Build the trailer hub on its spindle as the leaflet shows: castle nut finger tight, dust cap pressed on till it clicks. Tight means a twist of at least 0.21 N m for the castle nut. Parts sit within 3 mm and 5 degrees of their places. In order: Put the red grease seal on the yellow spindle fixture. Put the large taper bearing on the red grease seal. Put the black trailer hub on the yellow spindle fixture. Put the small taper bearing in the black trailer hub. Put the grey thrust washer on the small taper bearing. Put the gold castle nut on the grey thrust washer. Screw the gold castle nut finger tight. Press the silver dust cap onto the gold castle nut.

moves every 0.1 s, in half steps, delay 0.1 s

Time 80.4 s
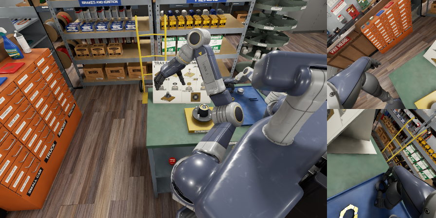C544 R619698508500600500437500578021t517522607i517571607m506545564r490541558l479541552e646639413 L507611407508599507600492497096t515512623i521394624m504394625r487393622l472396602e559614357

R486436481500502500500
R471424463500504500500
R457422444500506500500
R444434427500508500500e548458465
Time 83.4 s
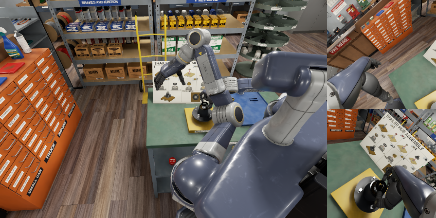C544 R559669434491600497462499592021t517522607i517571607m506545564r490541558l479541552e653613410 L507611407508599507600492497096t515512623i521394624m504394625r487393622l472396602e559614358

R499512498t500501500i500499500r500501500
R499504498t500499500i500501500r500499500
R499500498t500497500i500502500r500499500
Rt499496500i500504500
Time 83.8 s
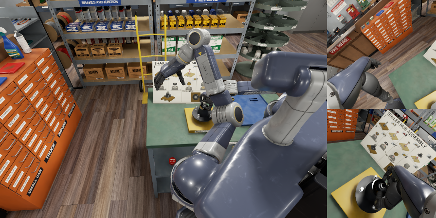C544 R559672434490599497462499592021t517522607i517571608m506545564r490542558l479541552e654616410 L507611407508599507600492497096t515512623i521394624m504394625r487393622l472396602e559614358

R501490496t499494501i499507501m500499504r500500502l500499502
R499480496m500499507r500498503
R499466496m500499507r500499506l500499505e499476498
R499458496m500500505e499468496
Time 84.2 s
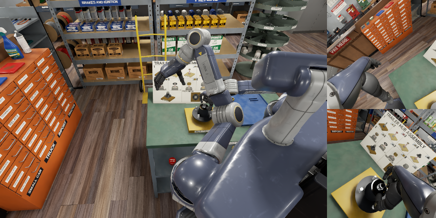C544 R559671434490599497462499592030t516516607i516578608m506544568r490540560l478540554e654615410 L507611407508599507600492497096t515512623i521394624m504394625r487393622l472396602e559614358

R499462498m500500503l501500504
R499474498m500500502r500500502
Rr500500502
Rm500500501
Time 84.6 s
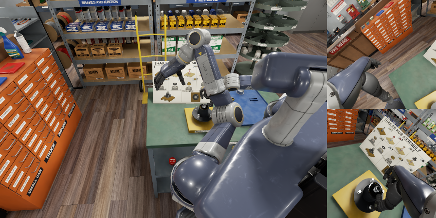C544 R559663434490599497462499592031t516515608i516578609m506543573r490540565l479539559e654610409 L507611407508599507600492497096t515512623i521394624m504394625r487393622l472396602e559614358

R499498498
hold
hold
Rt500499504i500503505m500500504
Rt502492512i501512514m499505523
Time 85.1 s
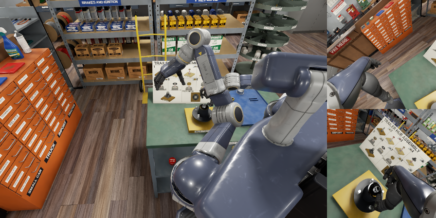C544 R559663434490599497462499592031t516515608i516579609m506543574r490540566l479540559e654610409 L507611407508599507600492497096t515512623i521394624m504394625r487393622l472396602e559614358

Rt500483515i504521515m499528543
Rt498477511i505520509m500552543
Rt499483504i506509503m501554525
Rt499490500i504505500m501533506
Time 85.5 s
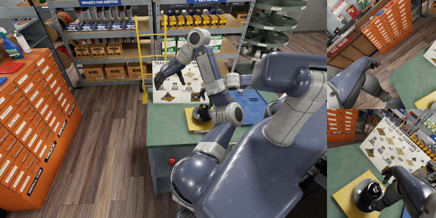C544 R559663434490599497462499592083t516494624i520603625m505581624r490540566l479540559e654610409 L507611407508599507600492497096t515512623i521394624m504394625r487393622l472396602e559614358

Rm501516500
hold
R499496496t500505501i501496500m500494500
R499488496t500513502i500488501m500488500
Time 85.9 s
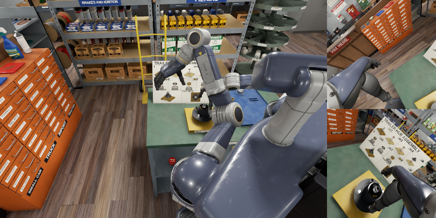C544 R559663434490599497462499592096t515488623i523604625m506606625r490540566l479540559e654610409 L507611407508599507600492497096t515512623i521394624m504394625r487393622l472396602e559614358

R501476498t500515501i500490500m500488500
R507458502501502502500t500512500i500494499m500488500
R517446510499506502500t500509499i500493499m500488500
R542462530498514507500t500512500i500490500m500488500e534492467
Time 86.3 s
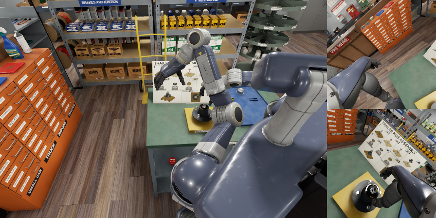C544 R560656435489599497463498593070t515505625i523592626m506589625r490540566l479540559e655608408 L507611407508599507600492497096t515512623i521394624m504394625r487393622l472396602e559614358

R568490547497522511500t500506500i500489500m500494500e553514452
R586516559496528514500t500505500i500491500m500495500e557542446
R594534567496530514500t500503500i500496500m500496500e554550443
R595542568497530511500i500497500e538548452
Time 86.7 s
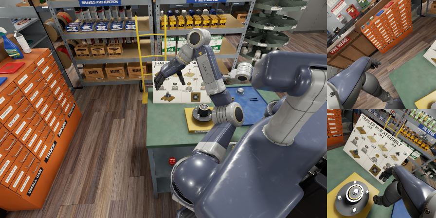C544 R576656447480598497480499598050t515513624i523579626m506579625r490540566l479540559e665611399 L507611407508599507600492497096t515512623i521394624m504394625r487393622l472396602e559614357

R592542567497530505500t500501500e527534463
R592540567499532496500t500505499i500496499m500497499r500500498l500500499e515520479
R592540567499532490500t500502500i500498500m500499500r500501500l500499500e505514494
R590540568497532484500i500501500m500501500r500500501e495500510
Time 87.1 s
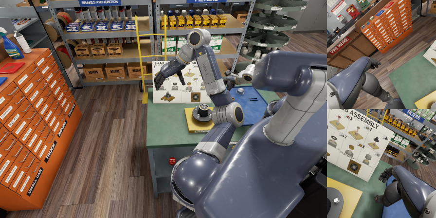C544 R597665463478597500504501600043t515517624i523575625m506576625r490540565l479540559e672618390 L507611407508599507600492497096t515512623i521394624m504394625r487393622l472396602e559614358

R588544568496530478500r500500501l500500501e484494525
R581546564497528476500m500501500e480502533
R572550556498526478500e477508536
R553554541499520484500e479516527
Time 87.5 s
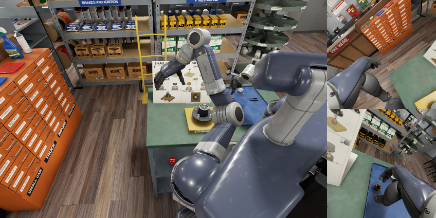C544 R617676478493600500526502596045t515517624i523577625m506577625r490540566l478539560e669619394 L507610407508599507600493498096t515512623i521394624m504394625r487393622l472396602e559614358

R532552526501512489500e483520521
R515540510500506494500
R502526499
R498510499
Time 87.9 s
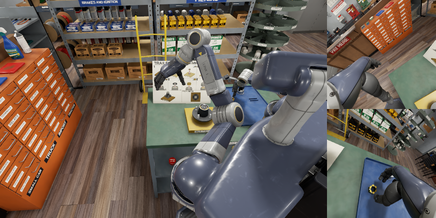C544 R624687484500600499534501594045t515517624i523577625m506577625r490540566l478539560e666623398 L507611407508599507600492497096t515512623i521394624m504394625r487393622l472396602e559614358

hold
R499498496
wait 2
R499508498
R499520498
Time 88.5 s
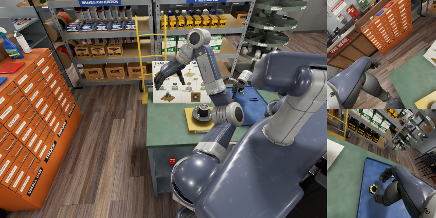C544 R623688484500600500534500594045t515517624i523577625m506577625r490540566l478539560e665624399 L507611407508599507600492497096t515512623i521394624m504394625r487393622l472396602e559614358

R499532498
R499540498
R499536498
R499524498t500504500i500496500m500496500
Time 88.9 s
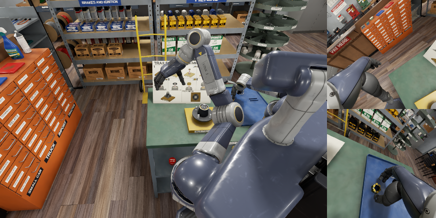C544 R623695484500600500534501594045t515517624i523577625m506577625r490540566l478539560e665628399 L507611407508599507600492497096t515512623i521394624m504394625r487393622l472396602e559614358

R499512498t500505500i500495500m500495500e497502503
Rt500505500i500495500m500495500
R499498498t500505500i500495500m500495500
Ri500495500m500495500
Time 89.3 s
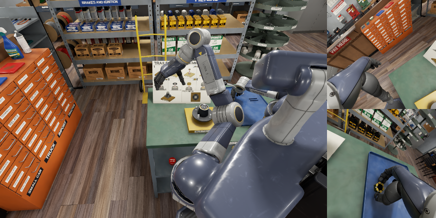C544 R624699484500600500534500594036t516521625i523572625m506572625r490540566l478539560e664629399 L507611407508599507600492497096t515512623i521394624m504394625r487393622l472396602e559614358

Rt499504500i500495500m500495500
Rt499505500i500495500m500495500
Rt499500500i500494500m500499500
Rt501506498i500497499m500498499
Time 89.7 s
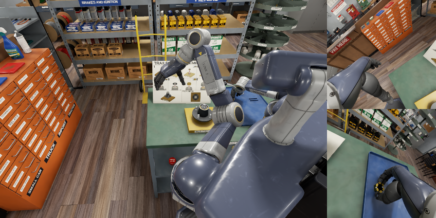C544 R624699484500600500534500594027t515525625i523567626m506567626r490540566l478539560e664629399 L507611407508599507600492497096t515512623i521394624m504394625r487393622l472396602e559614358

Rt502513496i499495498m500495497r500500497l501500497
Rt502520495i499494498m500492497
R499498496t502517496i499492498r500500497
Rt501517496r500500497l501500498
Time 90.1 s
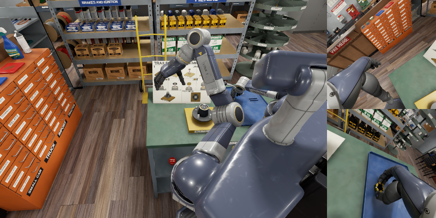C544 R624699484500600500534500594025t515526624i523566625m506567625r490540564l479539557e664629399 L507611407508599507600492497096t515512623i521394624m504394625r487393622l472396602e559614358

Ri499491497l501500498
Rr500500497l500500498
R499496498r500500497l500500498
R499488498
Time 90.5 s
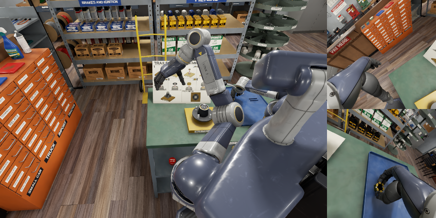C544 R624699484500600500534500594025t515526624i524566625m506567625r490540561l479539555e664629399 L507611407508599507600492497096t515512623i521394624m504394625r487393622l472396602e559614358

R499474498i499492498r500501497l500501498
R499454496
R496434493500496500500
R488416487500484500500t502517495r499501499l500501499e512454490
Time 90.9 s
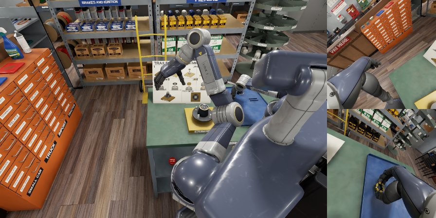C544 R623692484500600500534500594025t515527624i524566625m506567625r490541557l479540552e665625398 L507611407508599507600492497096t515512623i521394624m504394625r487393622l472396602e559614358

R478410481500468500500e518450482
R464422471500448500500e521464471 Le500498500
R453442459500430500500r500502499l500501499e522480467
R445462453500420500500e520500469 Le498502501
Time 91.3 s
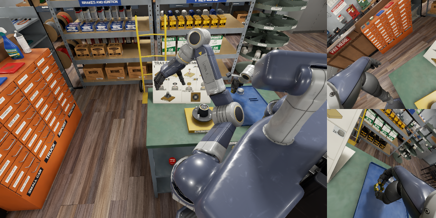C544 R619676480500600500510500599025t516527624i524567625m507567625r490541557l478541552e669618394 L507611407508599507600492497096t515512623i521394624m504394625r487393622l472396602e559614357

R441474453501414502500e515518479
R439480453501412502500e506526492
R438482451500412500500
R438482451498412501500
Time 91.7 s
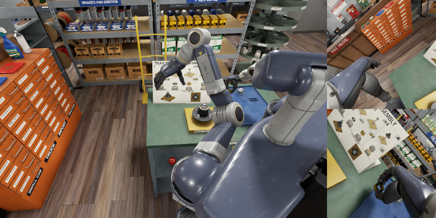C544 R606669470500600500448500586025t516527624i524567625m507567625r490543556l478542551e672619389 L507611407508599507600492497096t515512623i521394624m504394625r487393622l472396602e559614358

R436480452499412502500e476532534
R438482451499412502500e472522539
R438482451500412500500e461516551
R438482449500412500500e452508558
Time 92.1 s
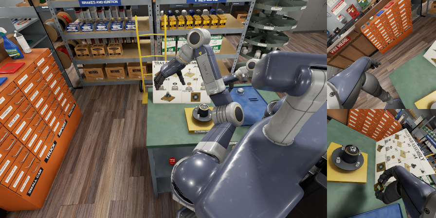C544 R593665460500600500406500535025t516527624i524567625m507567625r490543556l478542551e668625395 L507611407508599507600492497096t515512623i521394624m504394625r487393622l472396602e559614358

R438482449498412501500e443500562
R438480451498412501500e433496565
R438480451500412500500e427490563
R440480451500414500500e418486561
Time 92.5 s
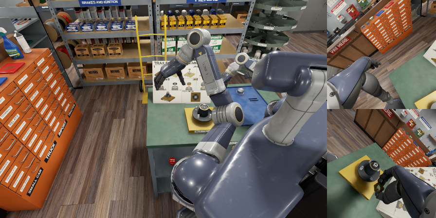C544 R579661449500600500405500468025t516527624i524567625m507567625r490543556l478542551e656625408 L507611407508599507600493497096t515512623i521394624m504394625r487393622l472396602e559614358

R442482452499416498500e416484553
R446484457499422498500e413490546
R452490462500432500500e421478537
R461500467500446500500e438470524
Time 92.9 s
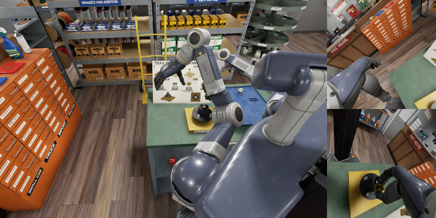C544 R566658439500600500444500417025t516527624i524567625m507567625r490543556l478542551e638622420 L507611407508599507600492497096t515512623i521394624m504394625r487393622l472396602e559614357

R472506475500460500500e454472515
R482510482500476500500e473482508
R493514490500488500500e485488504
R498508494
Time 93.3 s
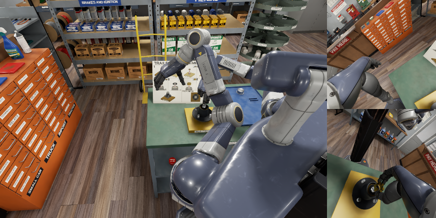C544 R560659434500600500473500404025t516527624i524567625m507567625r490543556l478542551e628617424 L507611407508599507600492497096t515512623i521394624m504394625r487393622l472396602e559614357

R499502498
hold
hold
hold
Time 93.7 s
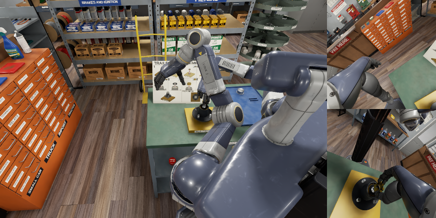C544 R559660434500600500475500403025t516527624i524567625m507567625r490543556l478542551e627616424 L507611407508599507600492497096t515512623i521394624m504394625r487393622l472396602e559614357

R499506496
R499512496
R499518498
R499522498
R499520496
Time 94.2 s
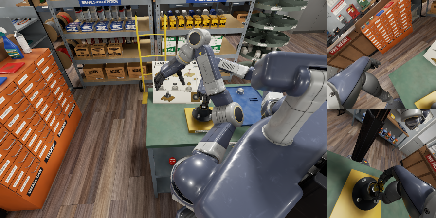C544 R559663434500600500475500403025t516527624i524567625m507567625r490543556l478542551e628618424 L507611407508599507600492497096t515512623i521394624m504394625r487393622l472396602e559614357

R499514496
hold
R499500496
hold
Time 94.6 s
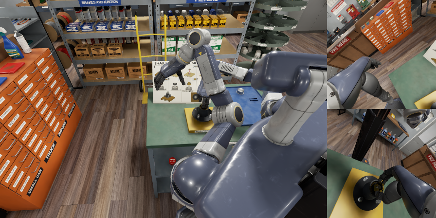C544 R559667434500600500475500403025t516527624i524566625m507567625r490543556l478542551e628620424 L507611407508599507600492497096t515512623i521394624m504394625r487393622l472396602e559614357

hold
Rt502518495i499490498m499491497
Rt502519494i499490497m499490496e494518502
Re492530502
R499500496500504500500e498532499
R499500498500516500500
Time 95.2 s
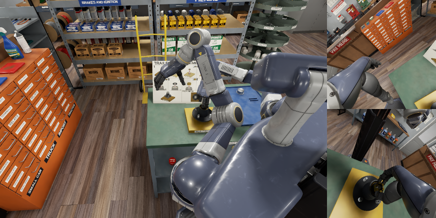C544 R559667434500600500475500403025t516526624i524566625m506566625r490543556l478542551e627623424 L507611407508599507600493497096t515512623i521394624m504394625r487393622l472396602e559614358

R499500496500534500500
R499498496502558499500
R501500498500576500500
R501500498500590500500
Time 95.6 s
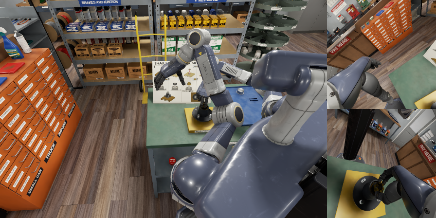C544 R559667434500600500451500413025t516526624i524566625m506566625r490543556l478542551e633627421 L507611407508599507600492497096t515512623i521394624m504394625r487393622l472396602e559614357

R501498498500600500500e580514454
R501498496500604500500
R501498496500600500500e568488453
R501498496501594502500
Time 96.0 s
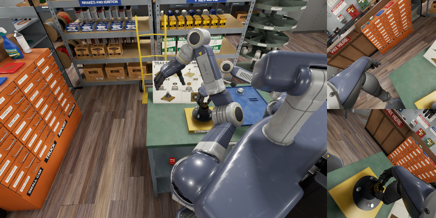C544 R559667434501600500405500469025t515526624i524566625m506566625r490543556l478542551e650630412 L507611407508599507600492497096t515512623i521394624m504394625r487393622l472396602e559614357

R501498496501590502500e539456470
R501498496500586500500
R500500494500582500500e500482500
R500498494500580500500e484510515 Le495504504
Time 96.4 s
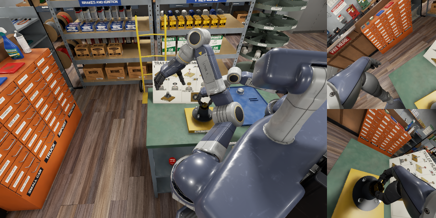C544 R559667434500600500407500537025t515527624i524566625m506567625r490543556l478542551e659621406 L507611407508599507600492497096t515512623i521394624m504394625r487393622l472396602e559614357

R499498496499582498500
R499500496501586498500
R498498494501594498500
R498498494499600498500e403478561
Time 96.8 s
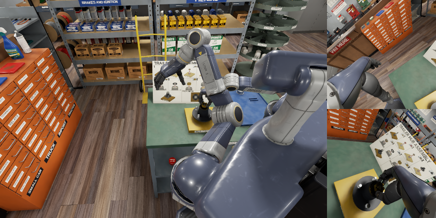C544 R559667434499600500448500585025t514527624i524566625m506567625r490543556l478542551e653621411 L507611407508599507600493497096t515512623i521394624m504394625r487393622l472396602e559614358

R498498494499604498500t505519495e388476557
R498498494499604498500e384446544
R498498494499602496500e389410526
R498498494499602496500e392404508
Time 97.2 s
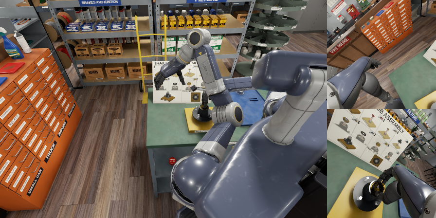C544 R559667434498600499523501597025t515527624i524566625m506567625r490543556l478542551e630613423 L507611407508599507600493497096t515512623i521394624m504394625r487393622l472396602e559614358

R498498494501604498500e404424499
R497498497499602498500t502514497i498492498m500492498e419450494
R497498497499584498500t500505499i499497499m500497499e440466492
R499496496499560498500t500499500i500501500m500501500e463486496
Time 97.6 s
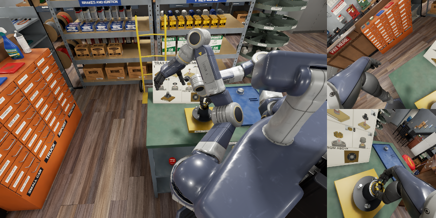C544 R559667434499600500585500553025t516527624i524567625m506567625r490543556l478542551e610597423 L507611407508599507600493497096t515512623i521394624m504394625r487393622l472396602e559614358

R499498496500520500500t500498500i500502500m500502500
R499498496500482500500t501497500i500503500m500503500e507508502
R499498498500452500500t500496500i500504500m500504500e524516505
R499498498500430500500t500495500i500504500m500504500r500498504l501498503e539520505
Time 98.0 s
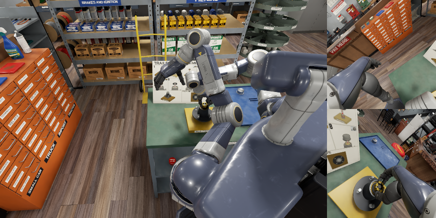C544 R559667434500600500593500537030t516525624i524570625m506570625r490543556l478542551e607595423 L507611407508599507600492497096t515512623i521394624m504394625r487393622l472396602e559614358

R499498498500414500500r500499504l500499503e557524502
R501498496500404500500r500498507l501498505e575538499
R501498496500398500500m501500500r500500504l500499503e589542491
R499498498502398499500r500500503e603540481
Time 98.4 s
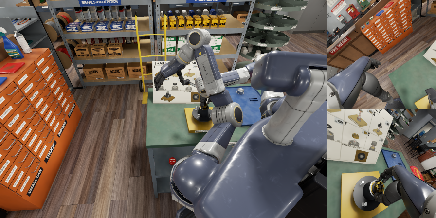C544 R559667434500600499553501585038t515520624i524573625m506574625r490541560l478540554e620601423 L507611407508599507600492497096t515512623i521394624m504394625r487393622l472396602e559614358

R499498498502398499500r500500502l500500502
R499500496500398500500r500500502
R499500496501402502500r500500502e602518443
R501498496501406502500l501500502e585506442
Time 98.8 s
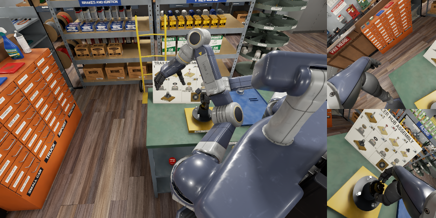C544 R559667434501600500468501595038t515520624i524574625m507574625r490541564l478540558e649609413 L507611407508599507600492497096t515512623i521394624m504394625r487393622l472396602e559614358

R501498496500414500500r500499501e558474450
R500500500498424501500r500499501e535466463
R498498501499430502500
R500498500499430502500e517540493
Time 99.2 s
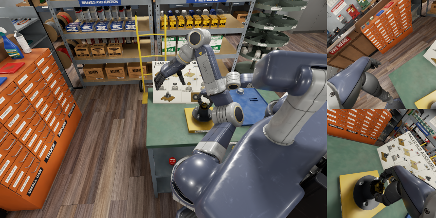C544 R559667434501600500422501562038t516520624i524574625m507574625r490540566l479540559e657605406 L507611407508599507600492497096t515512623i521394624m504394625r487393622l472396602e559614358

R500500500499430502500e504548505
R500500500500428500500
R499498498502418499500e473564531
R499498496500406500500e453550540
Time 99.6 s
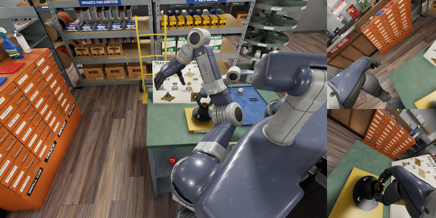C544 R559667434500600500400500505038t516520624i524574625m507574625r490540566l479540559e656618408 L507611407508599507600493497096t515512623i521394624m504394625r487393622l472396602e559614358

R499500496500400500500
R497500497500398500500e421522552
R499500496502396499500
R499498496502398499500t499503500i500497500m500497500e409492545
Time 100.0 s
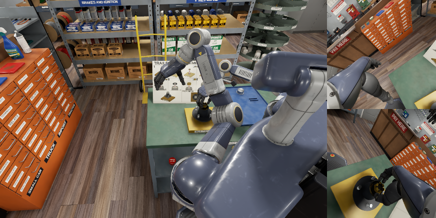C544 R559667434499600500418499442038t516520624i524574625m507574625r490540566l479540559e645624416 L507611407508599507600493498096t515512623i521394624m504394625r487393622l472396602e559614358

R499498498501414498500t499505500i500496500m500495500
R499498498501436498500i500496500m500495500
R501498498501464498500t500504500i500496500m500495500
Rt500499500i500496500m500495500
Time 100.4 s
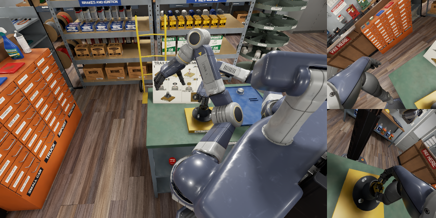C544 R559667434499600500470499405031t515524624i524570625m507569625r490540566l479540559e629623423 L507611407508599507600492497096t515512623i521394624m504394625r487393622l472396602e559614358

Ri500496500m500498500
Ri500496500m500500499
R499500498i500495500
Rt501504499i500499499m500497499
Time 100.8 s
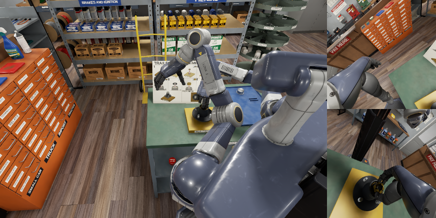C544 R559667434500600500475500403029t515523624i524565626m507568625r490540566l479540559e627622424 L507611407508599507600492497096t515512623i521394624m504394625r487393622l472396602e559614358

Rt501511498i499496499m499493499r500500498l500500499
R499500498500512500500t502518495i498492497m499490497r500500497l500500497e510494497
R499500498500526500500t501514497i499493498m500492497r500500497
R501500496500548500500i499492498r500500497l501500498
R501498496500568500500t502511498i499493498m500495498r500500497l501501498e562508476
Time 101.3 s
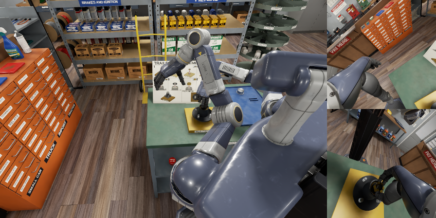C544 R559667434500600500461500408024t514526624i524565625m506565625r490540563l479540557e633623422 L507611407508599507600492497096t515512623i521394624m504394625r487393622l472396602e559614358

R501498496500584500500t503514497i498493498m500494498r500500497l501501498
R501498496500598500500t504516496i498492498m500493498r500500497l500500498e585502455
R501498496501602502500t505518495i498491497m500492497r500501497l500500498
R501498496501602502500l500500498e573474450
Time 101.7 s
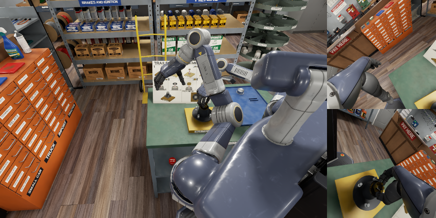C544 R559667434501600500417500444024t513526624i524565625m506565625r490540560l479540554e646623416 L507611407508599507600492498096t515512623i521394624m504394625r487393622l472396602e559614358

R501498496500596500500r500501498l500501498
R500498494500588500500e534428465
R500498494501580502500e515412473
R500498492501574502500r499501499l500501499e502438485
